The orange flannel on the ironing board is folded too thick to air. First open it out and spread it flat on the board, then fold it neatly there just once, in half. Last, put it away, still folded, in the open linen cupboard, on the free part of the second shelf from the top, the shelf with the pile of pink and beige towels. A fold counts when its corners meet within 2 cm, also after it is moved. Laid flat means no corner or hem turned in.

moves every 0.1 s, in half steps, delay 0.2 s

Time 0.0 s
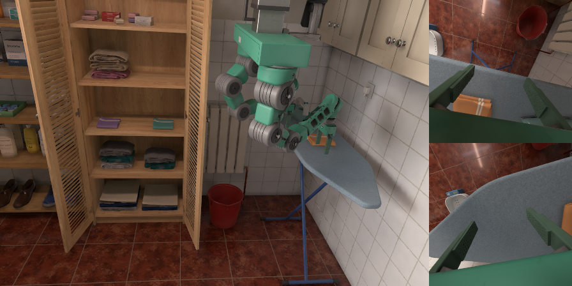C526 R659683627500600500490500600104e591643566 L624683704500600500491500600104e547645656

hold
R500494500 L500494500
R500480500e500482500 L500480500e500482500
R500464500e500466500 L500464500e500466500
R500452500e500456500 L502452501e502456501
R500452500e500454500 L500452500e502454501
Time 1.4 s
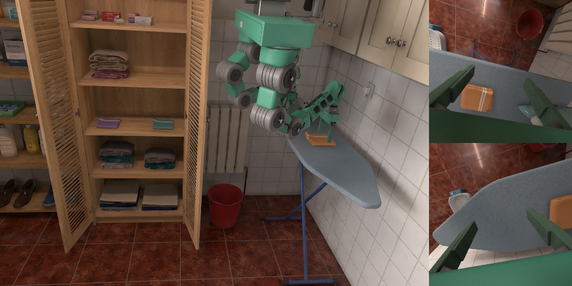C526 R659666627500600500490500600104e591627566 L624666704500600500491500600104e547628656

L500500500
B501504500
B504513500
R501500503 B507525500
B510536500
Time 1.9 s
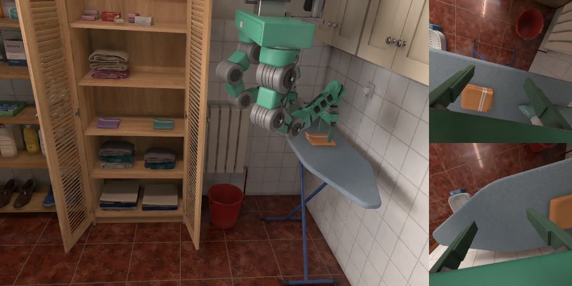C526 R659666629500600500490500600104e592627568 L624666706500600500491500600104e547628658

B513545500
B515552500
B517558500
B518562500
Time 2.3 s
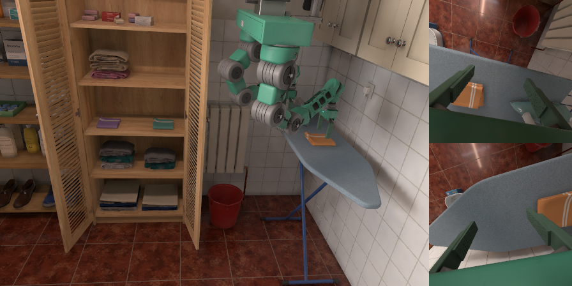C526 R663666648500600500490500600104e595627587 L628666725500600500491500600104e551628677

B518563500
B518562500
B518559500
B517556500
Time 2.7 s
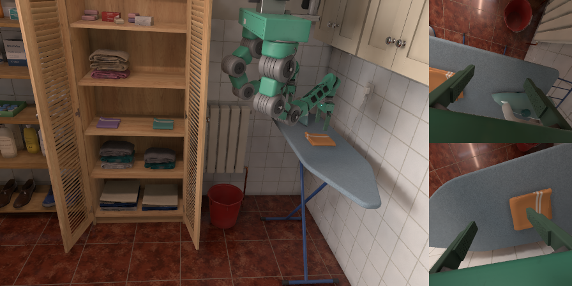C526 R668666677500600500490500600104e600627615 L633666753500600500491500600104e556628705

B514549500
B511541500
B509532500
B506521500
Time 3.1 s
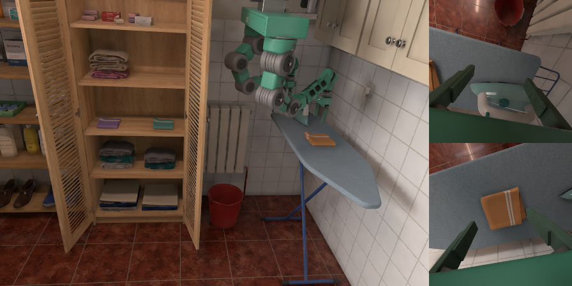C526 R672666699500600500490500600104e605627637 L638666776500600500491500600104e560628727

B503510500
hold
hold
hold
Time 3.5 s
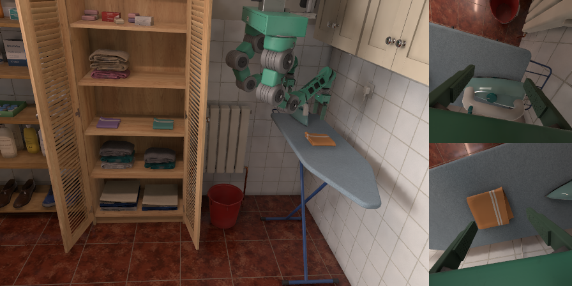C526 R674666705500600500490500600104e606627644 L639666782500600500491500600104e561628733

hold
R502500501500488500460 L502500496500508500460
R506500500500472500460 L501500492500518500460
R510500502500450500460 L503500486500532500460
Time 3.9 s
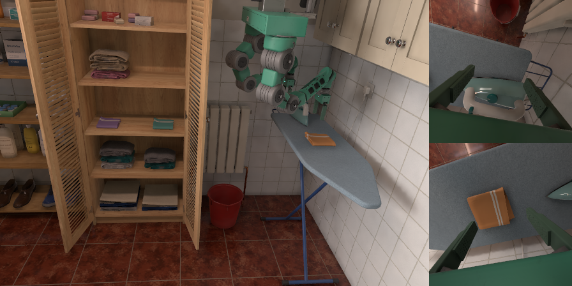C526 R674666705500600500487500599104e606627643 L639666781500600500493500600104e561628733

R514498503500430500500 L506500481500546500500
R517498505500416500500 L506500474500556500460
R520500504500408500460 L507500473500562500460
R520502504500404500460 L507502473500564500460
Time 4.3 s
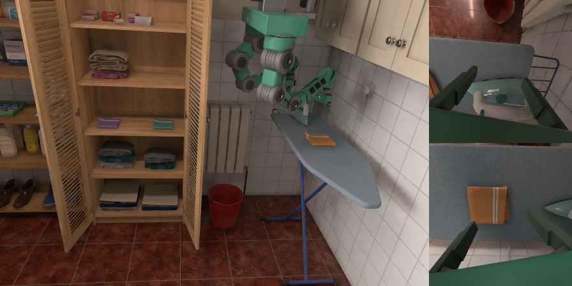C526 R677666705500600500443500582095e608627645 L640666777500600500524500597079e560630733

R518502503500404500460 L507500473500564500466
R520504504500404500460 L507502473499564502500
R520508504500402500463 L508502471500564500500
R520510504503404499500e507502505 L508504471500564500500e498516504
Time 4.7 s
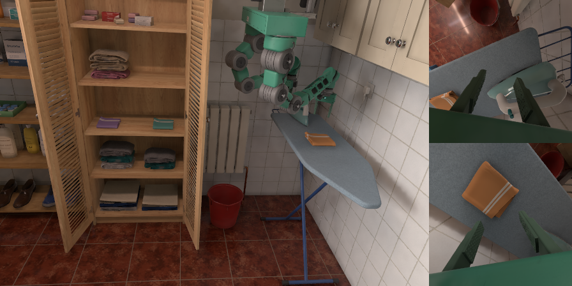C526 R681667706500600500403500525059e612628647 L641666771500600500566500575043e559631734

R520512504502404501500e503498499 L506504470500564500500e500516504
R521514502500402500500e507494503 L508504471497564501500e498508504
R521512506500402500500e507494503 L508504471498564499500e497500503
R519518506501404498500 L507506473500564500500
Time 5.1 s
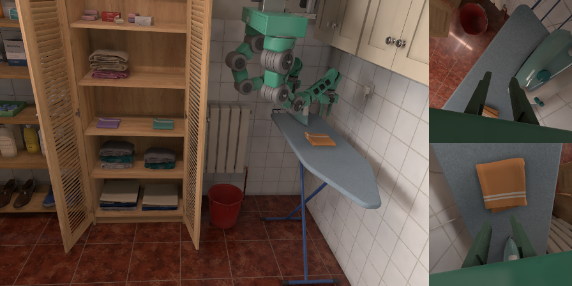C526 R684669707500600500407500463031e614628648 L643667766500600501591500541036e559634735

R518522503500404500500 L505508472500564500500
R520524504500402500500e509500504 L507508473500564500500e497502503
R519526506501402498500 L506508474500562500500
R516532502501402498500 L506508474500564500500
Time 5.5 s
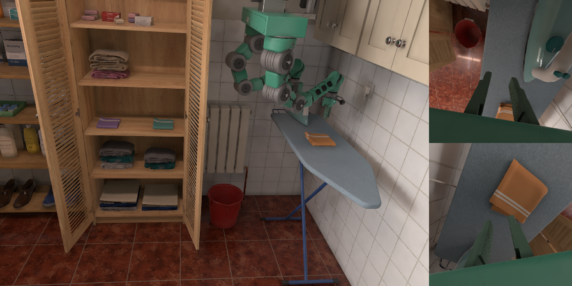C526 R689673708499600500454500411031e617627650 L644668760500600500600500495036e558635735

R518532503500402500500 L506510474500564500500
R518532503504404502500 L507510477500564500500
R511532505507404505500 L506510481500564500500
R505538504508406512500 L504512484500562500500
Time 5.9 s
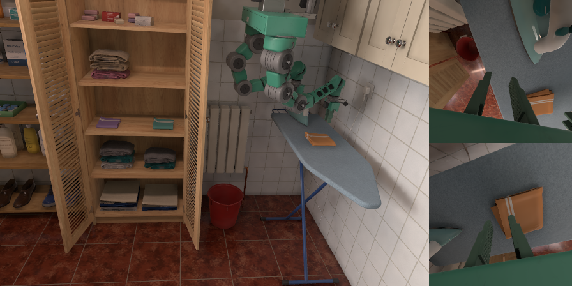C526 R693679709499600500524500403031e620628651 L645670754500600501587500450036e557637736

R502538505510406517500 L503514488499562502500
R502540501513404521500 L504514491499564502500
R500538500514410519500 L502512490498560499500
R497526501510440513500 L501510492498544499500
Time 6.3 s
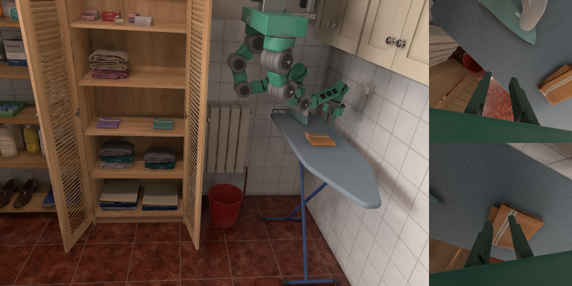C526 R694688709485599503584514448031e626625653 L646673751499600501549501413036e558639737

R497510501504476506500 L500506496500530500500
L501504498500522500500
L501504498500520500500
L501504498500518500500
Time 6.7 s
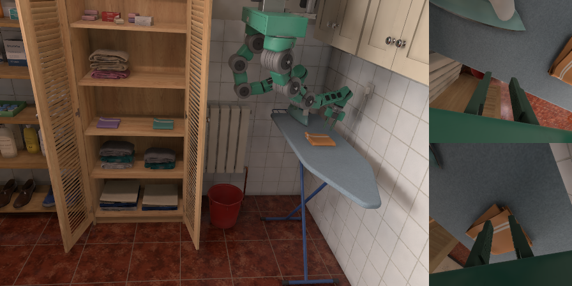C526 R693692710478598502594521473031e629623654 L647675750500600500525500403036e558640737

L501502498500512500500
hold
hold
hold
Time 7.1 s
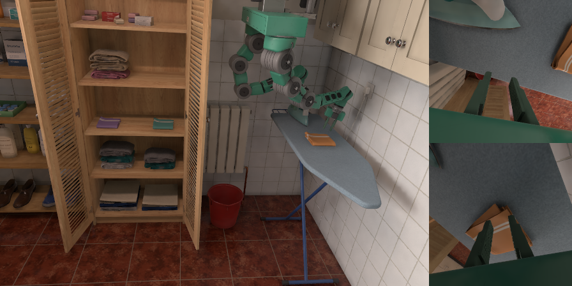C526 R693692710479598502594521473031e629623654 L647675749500600500516500401036e558641737

Re500510500
Re499510497 Le499500502
hold
hold
Re500508500
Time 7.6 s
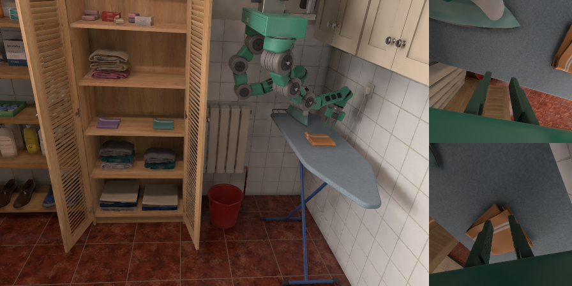C526 R693692710479598502594521472031e629625654 L647675749500600500516500401036e558641737

hold
Re500512500 Le504508502
Re500512500
R500500500e500516500
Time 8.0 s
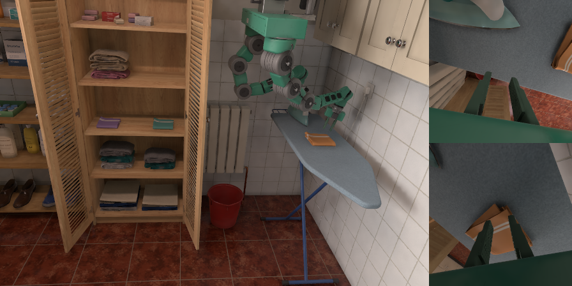C526 R693692710479598502594521472031e629626654 L647675749500600500516500401036e558642737

Re498514499 L500498500
Re500516500 Le504512500
hold
Re502518501 Le504512500
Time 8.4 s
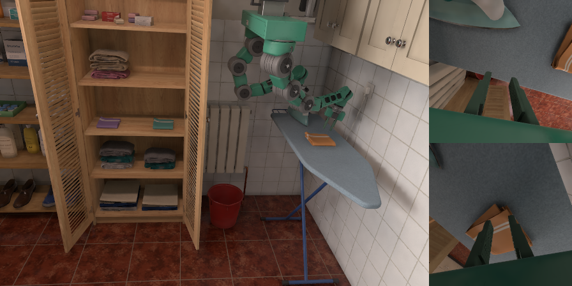C526 R693692710479598502594521472031e629630654 L647675749500600500516500401036e559644737

Re502520501 Le504512500
Re500522500 Le504512502
Re502516501 Le504506502
Re502516501 Le502508501
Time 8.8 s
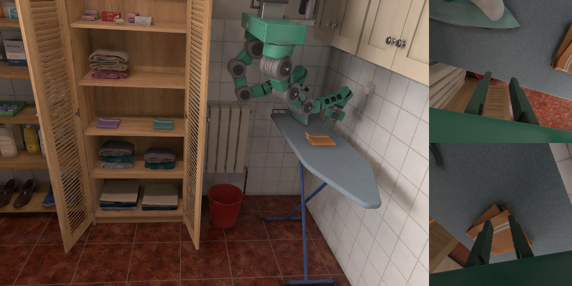C526 R693692710479598502594521472031e629634654 L647675749500600500516500401036e560646737

Re502516501 Le502506501
Re502518501 Le503506499
Re503518503 Le503502499
Re503516503 Le500500500
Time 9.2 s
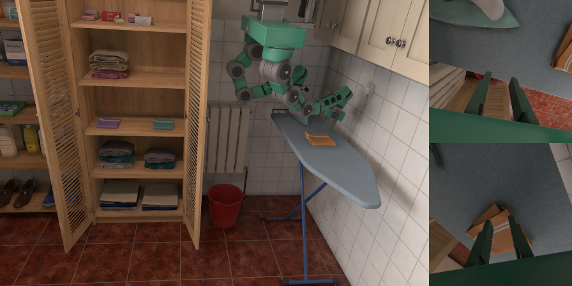C526 R693692710479598502594521472031e629637654 L647675749500600500516500401036e560648737

Re501516503 Le500500500
Re502516501 Le500500500
Re502514501 Le500500500
Re504510502 Le500500500
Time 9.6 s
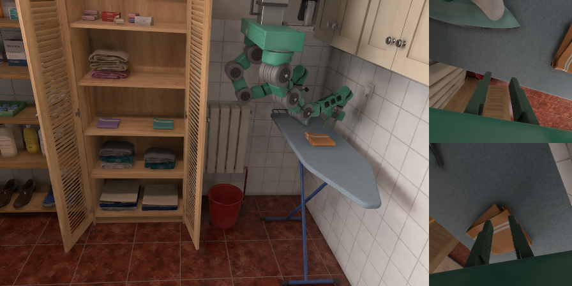C526 R693692710479598502594521472031e630641655 L647675749500600500516500401036e560648737

Re502508501 Le500500500
Re502506501 Le498498499
Re502506501 Le498498499
Re502506501 Le500500500
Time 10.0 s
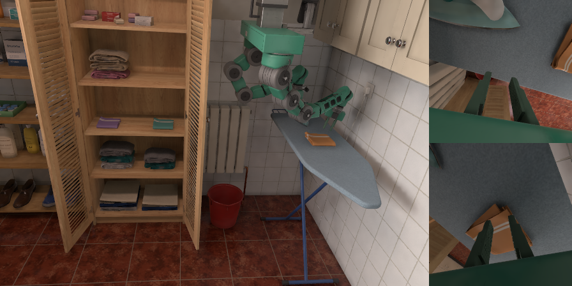C526 R693692710479598502594521472031e630643655 L647675749500600500516500401036e560647737

Re502506501 Le500500500
Re502506501 Le500500500
Re502506501 Le500500500
Re502506501 Le500500500
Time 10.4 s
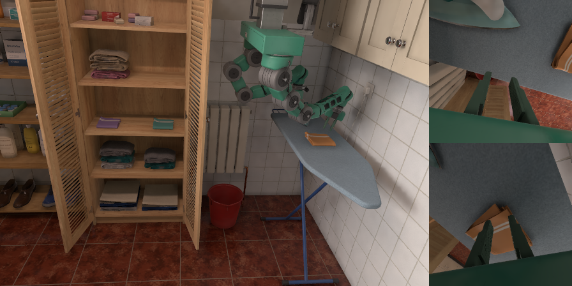C526 R693692710479598502594521472031e630644655 L647675749500600500516500401036e560647737

Re502504501 Le500500500
Re502504501 L500502500e500502500
Re502504501 Le500500500
Re502504501 Le500500500
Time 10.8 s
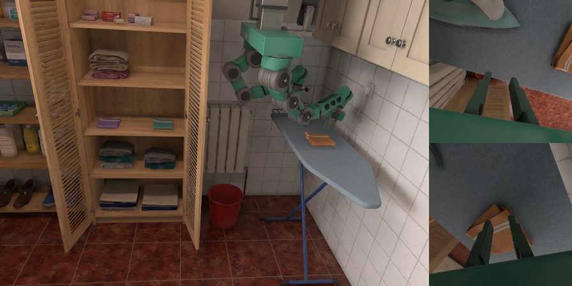C526 R693692710479598502594521472031e630645655 L647675749500600500516500401036e560647737

hold
Re500502500 Le500500500
hold
Re500502500 Le500500500
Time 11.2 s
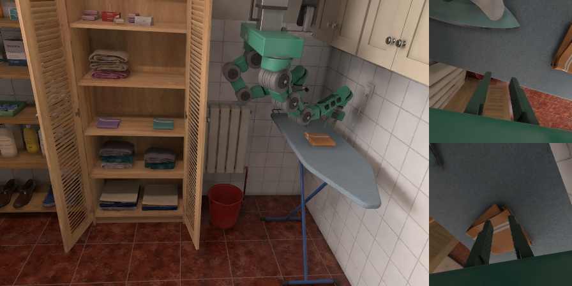C526 R693692710479598502594521472031e630646655 L647675749500600500516500401036e560647737

Re502502501 Le500502500
hold
hold
hold
R500502500e502514501
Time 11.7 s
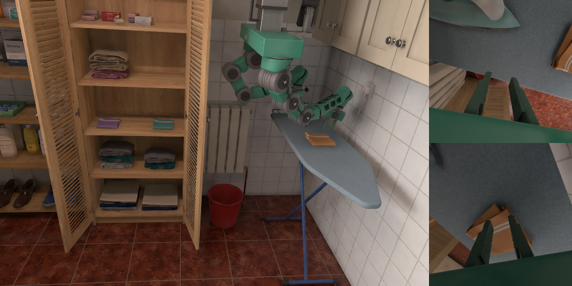C526 R693692710479598502594521472031e630646655 L647675749500600500516500401036e560648737

R499508497501494503500
R500516496500488506500
R502520494501478509500
R501530492500472511500
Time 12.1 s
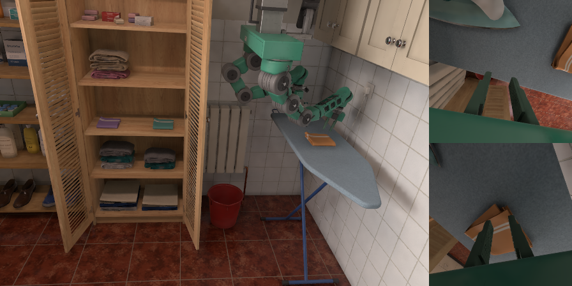C526 R693694709476597501595524478031e631647655 L647675749500600500516500401036e560648737

R501532492501476509500
R500528494500486504500
R501524498501494503500
R500524500
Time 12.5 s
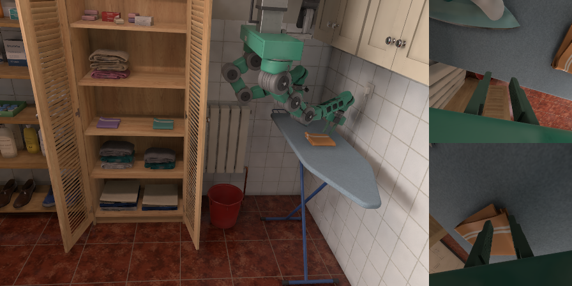C526 R694699708471596497595529492031e634645657 L647675749500600500516500401036e560648737

R500518500
R500512500501500498489
R496504500
R491500501500500500481
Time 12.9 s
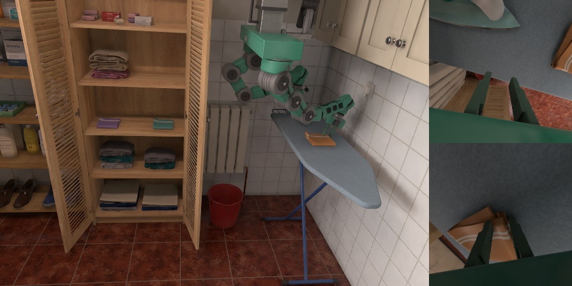C526 R694703708470595498595529493031e634645656 L647675749500600500516500401036e560648737

R488498502
R488498502500500500469
R490496503
R491498501
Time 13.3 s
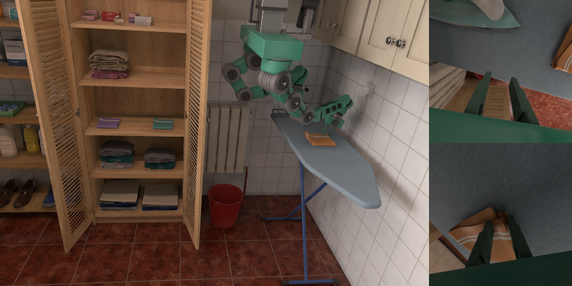C526 R692703708471596498595529493022e632646656 L647675749500600500516500401036e560648737

R494498500
hold
R500500500
hold
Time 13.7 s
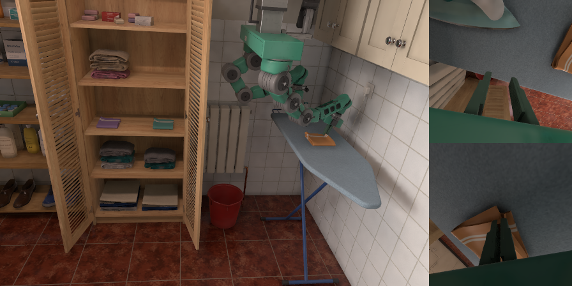C526 R690702708471596498595529493004e631648656 L647675749500600500516500401036e560648737

hold
hold
R502490494499502497500 L503500497
R503480486499504491500 L507502494500502500500
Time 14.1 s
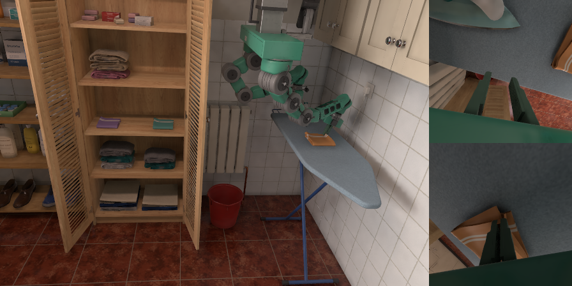C526 R690702708471596498595529493003e631648656 L647675749500600500516500401036e560648737

R504462474500510485500 L513504488500504500500
R504450463499514480500 L519508484500506500500
R510444461498516478500e483520484 L522506483e514496503
R509448463498514480500 L522506483500504500500
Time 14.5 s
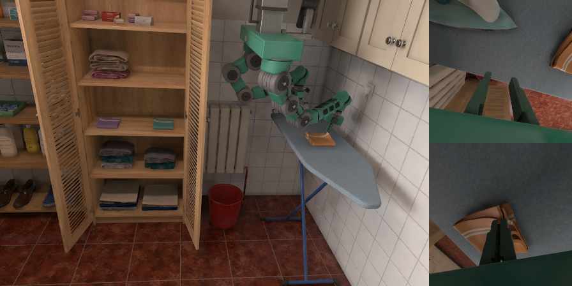C526 R691695703481598499597519487003e627653652 L650676747500600500514500401036e563649738

R507450462499516480500 L522504483500504500500
R509450447499524482500 L530506475500504500500
R513448436498534484500 L540504467501504498500
R515454426497544490500 L549502460
